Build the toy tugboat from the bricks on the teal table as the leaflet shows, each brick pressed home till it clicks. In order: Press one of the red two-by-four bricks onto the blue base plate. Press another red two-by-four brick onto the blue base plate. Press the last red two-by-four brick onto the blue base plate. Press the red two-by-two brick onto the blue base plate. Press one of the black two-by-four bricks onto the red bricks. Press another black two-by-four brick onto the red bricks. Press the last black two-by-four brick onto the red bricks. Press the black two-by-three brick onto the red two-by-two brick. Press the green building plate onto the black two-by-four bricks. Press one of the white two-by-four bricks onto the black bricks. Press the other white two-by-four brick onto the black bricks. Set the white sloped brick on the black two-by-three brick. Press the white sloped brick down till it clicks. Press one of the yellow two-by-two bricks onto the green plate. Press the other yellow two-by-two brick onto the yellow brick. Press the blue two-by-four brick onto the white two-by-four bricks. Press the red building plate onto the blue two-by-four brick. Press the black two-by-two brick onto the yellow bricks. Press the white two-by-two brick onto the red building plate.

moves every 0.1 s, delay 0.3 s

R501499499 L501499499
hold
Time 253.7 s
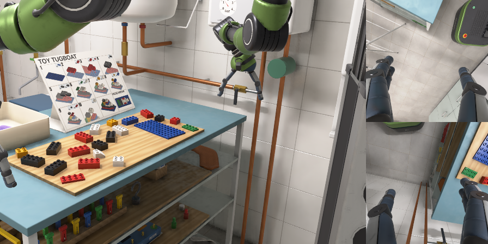C519 R557586589500600500404500527126t500425646i512574647m488574647e557523510 L406586413500600500596500472126t500575645i512426647m488426647e467499395

L501499499
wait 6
R500499498t500501500i500499500m500499500 L501499499500500501500
R497499497500498501500t500509500i500491500m500491500 L498501500501500505500
R493499495501495501500t500512500i500488500m500488500 L495503500503500509500
R487498491501491502500t500511500i500489500m500489500 L496504500504500514500
R480497486501486503500t500510499i500490499m500490499 L500503498505500517500
R471496480501481504500t500511500i500489500m500489500 L510501496505500519500
R463495475501476504500t500511500i500489500m500489500 L519497494505500520500
R456494471501470504500t500512500i500488500m500488500 L531494491505500519500
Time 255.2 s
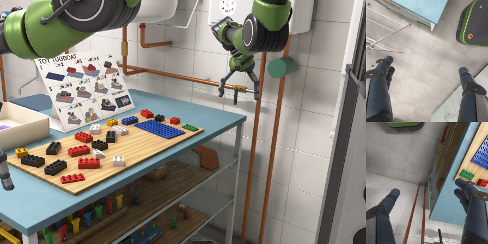C519 R554586588499600500402499521106t500437646i512561647m488561647e556524506 L405587413490599503596510472126t500575645i512426647m488426647e475507393

R451493467501466504500t500511497i500489496m500489496 L542491489504500517500
R445492462500461504500t500511493i500489492m500489492 L554489486504500515500
R441492458500458504500t500512486i500487485m500487485 L564488484503500512500
R436491455500454503500t500512486i500488487m500488487 L573487481502500509500
R434490452500452502500t500511491i500489492m500489492 L581487479502500507500
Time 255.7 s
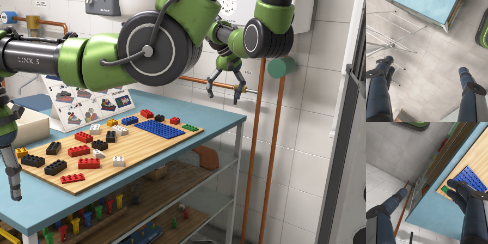C519 R537584578494600500402494483071t500455644i512543645m488543645e557526494 L414585411465593510590536474126t500575645i512426647m488426647e504523385

R431489450500450501500t500511496i500490497m500490497 L588488477
R430489448501450501500t500510499i500489499m500489499 L593489476
R429489448501450501500t500506499i500494499m500494499 L597490475500500498500
R430489448502451500500t500506500i500495500m500495500 L600491475499500496500
R432489449502453500500t500503499i500499500m500499500 L600492475498500494500
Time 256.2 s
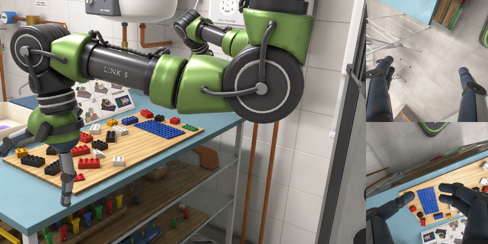C519 R510581561493600495432492427036t500473630i512526631m488526631e559527486 L444580402455588513585547476126t500575645i512426647m488426647e541526374

R435489450503456500500t500507497i500495498m500495498 L597492476498500492500
R440490453503460500500t500502499i500498499m500498499 L592493477498500491500
R445490456503464500500t500505498i500496499m500496499 L586493478498500490500
R453491462503470500500t500498502i500501501m500501501 L577494480498500491500
R460493468502475500500 L566495483498500491500
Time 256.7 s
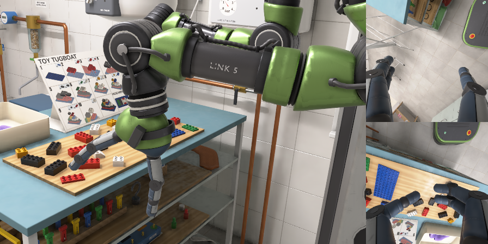C519 R481576541498600496492496400020t500481628i512518630m488518630e556527486 L483577390460591511587541475126t500575645i512426647m488426647e576515365

R470494476502482500500 L551496488498500493500
R480496483501488500500 L536497491498500494500
L521498495
R495499496
hold
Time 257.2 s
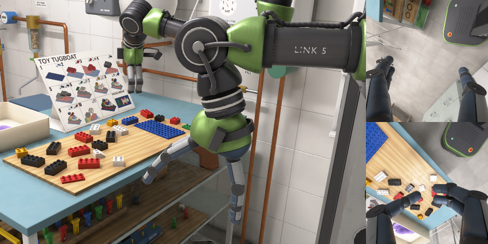C519 R464573528500600500529500404021t500480630i512518630m488518630e550526486 L511575382471595509592530474126t500575645i512426647m488426647e594501360

R500500499500499500500
hold
hold
hold
hold
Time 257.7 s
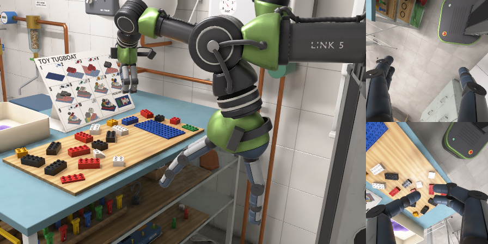C519 R462573527500600500533500406021t500480630i512519630m488519630e550526486 L515574381473596508592528473126t500575645i512426647m488426647e595500360

hold
R501499500
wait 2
B500498503
B502491513
B504481527
B506471541
B508463553
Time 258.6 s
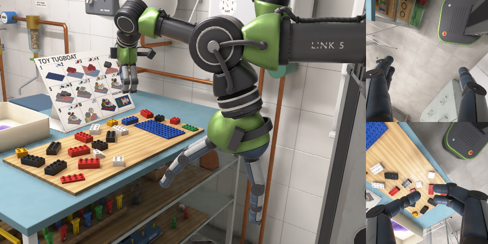C519 R460573526500600500535500406021t500480630i512519630m488519630e549526488 L516575381473596508593528475126t500575645i512426647m488426647e596500362

B510457562
B511452569
B512450573
B513449575
B513451573
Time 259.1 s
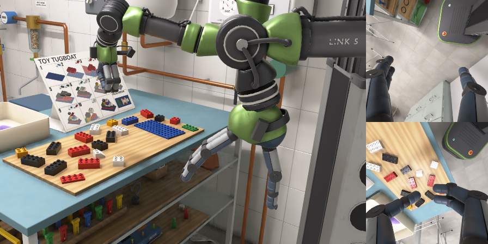C519 R442573524500600500553500415021t500480630i512519630m488519630e537526504 L526574394472596502596528494126t500575645i512426647m488426647e609500389

B511454568
B509459560
B508465550
B506474538
B503484524
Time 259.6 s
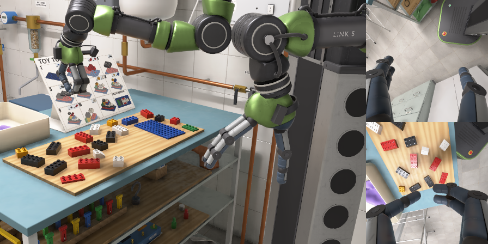C519 R420573515500600500573500432021t500480630i512519630m488519630e517526520 L534574411473596494594528519126t500575645i512426647m488426647e615500428

B501493510
hold
hold
hold
hold
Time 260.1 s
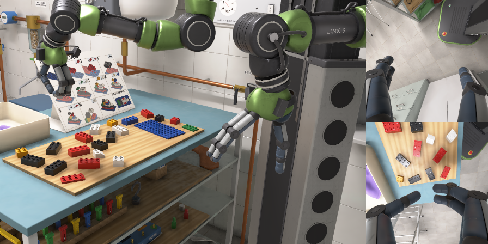C519 R413573511500600500578500438021t500480630i512519630m488519630e510526524 L536574416473596492592528526126t500575645i512426647m488426647e615500441

hold
hold
R500504501e500504500 L500504501e500504500
R501511500e500512500 L501512500e500512500
R501521499e500520500 L501522499e500521500
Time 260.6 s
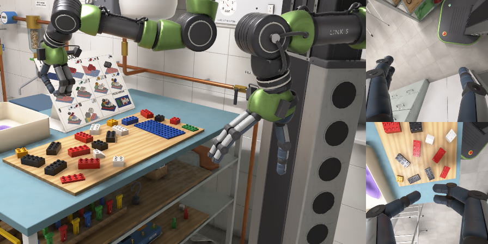C519 R414573511500600500578500438021t500480630i512519630m488519630e510526524 L536574416473596492592528526126t500575645i512426647m488426647e615500440

R501529499e500526500 L501530499e499526500
R501532500e500528500 L500532500e499528500
R500532500e500528500 L500531500e499528500
R500528501e500528500 L500528501e500528500
R500527500e500528500 L501527500e500528500
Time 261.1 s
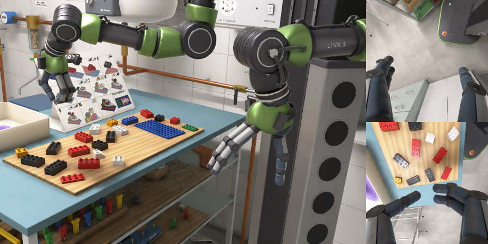C519 R414581511500600500578500438021t500480630i512519630m488519630e510533524 L536583416473596492592528526126t500575645i512426647m488426647e615507440

R501527500e500528500 L501528500e500528500
R501525500e500528500 L501526500e501527500
R501519500e500526500 L501519500e501525500
hold
hold
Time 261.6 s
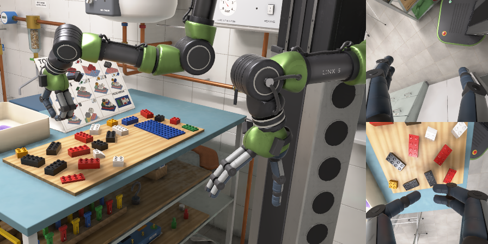C519 R414593511500600500578500438021t500480630i512519630m488519630e510545524 L536595416473596492592528526126t500575645i512426647m488426647e615519440

hold
hold
R502504504500501500500
R503508509500502500500
R506516520500505500500
R508524529500508500500
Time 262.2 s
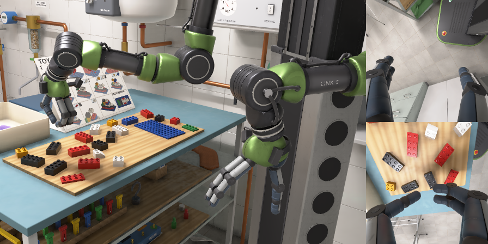C519 R414596511500600500578500438021t500480630i512519630m488519630e510549524 L536597416473596492592528526126t500575645i512426647m488426647e615523440

R511532539500511500500
R513538545500513500500
R513538546500513501500
R512535542500512501500
R510527532500510500500
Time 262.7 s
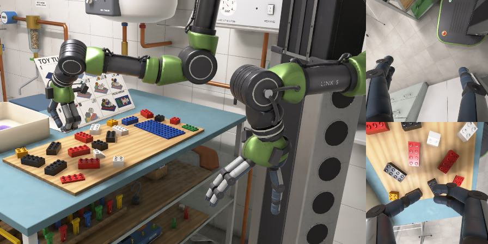C519 R417604521500600500572500431021t500480630i512519630m488519630e514550526 L536597416473596492592528526126t500575645i512426647m488426647e615523440

R507518522500507500500
R504510512
hold
hold
hold
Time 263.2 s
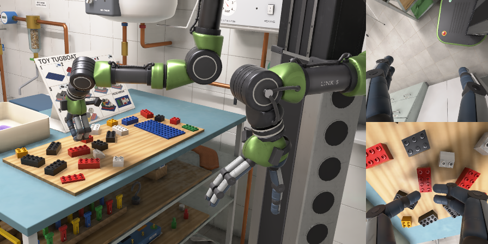C519 R421616535500600499561499421021t500480630i512519630m488519630e517550527 L536597416473596492592528526126t500575645i512426647m488426647e615523440

hold
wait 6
R501506498
R502512497501500500500
R502517497
R502517499
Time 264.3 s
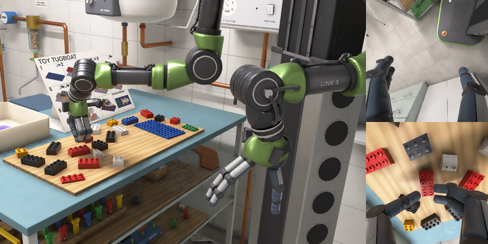C519 R422617536500600499561499421021t500480630i512519630m488519630e517550527 L536597416473596492592528526126t500575645i512426647m488426647e615523440

R501514500
R500511500t500504500i500496500m500496500
R500507500t500505500i500495500m500495500
R500504500t500505500
Rt500505500i500495500m500495500
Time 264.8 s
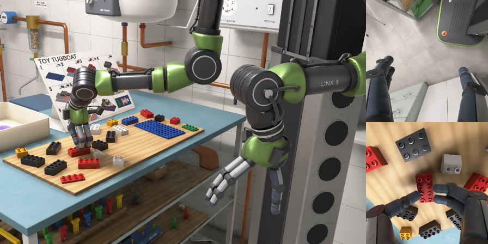C519 R422623535500600500561500421020t500481630i512518630m488518630e517550527 L536597416473596492592528526126t500575645i512426647m488426647e615523440

Rt500502499i500499500m500499500
Rt500506497i500496498m500496498
Rt500509494i500493496m500493496
Rt500510494
Rt500511494i500492496m500492496 L500500500
R501498500
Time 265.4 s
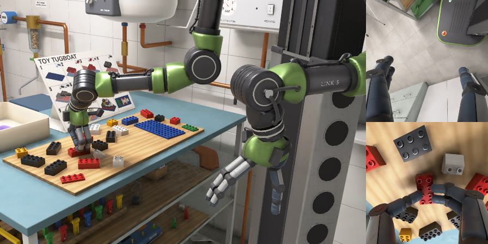C519 R422624535500600500561500421014t500484630i512515631m488515631e516550527 L536597416473596492592528526126t500575645i512426647m488426647e615523440

R501493500
R502485501500503500500
R503476504500508500500
R506474509500520501500
R510478516500534501500
R513485521500547502500
